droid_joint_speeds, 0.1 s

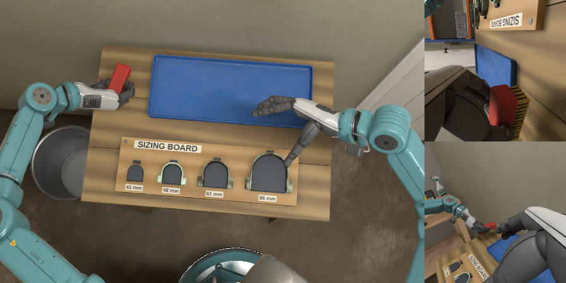R joints 58 30 -36 110 90 -67 40, 449 -7 262, -46 68 -57, 81 58 5, 96, tips 15 -12 123, 21 106 124, 4 106 125. L joints 72 64 -77 71 140 -52 -140, 592 367 72, 69 -16 -71, 23 97 0, 30, tips 15 -24 124, 21 -68 125, 4 -69 125. Torso joints 264. Base. Camera 213 87 1221, 22 3 -98, 9 -100 -1

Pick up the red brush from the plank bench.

[0.00, 0.01, 0.00, 0.01, 0.00, 0.00, 0.00, 0.00, 0.000, 0.000, 0.000, 0.000, 0.000, 0.000, 0.000, 0.000, 0.000, 0.05, 0.15, 0.01, 0.45, -0.11, -0.16, 0.04, 0.84, 0.000, 0.000, 0.000, 0.000, 0.000, 0.000, 0.000, 0.000, 0.000, 0.000, 0.000, 0.000, 0.00]
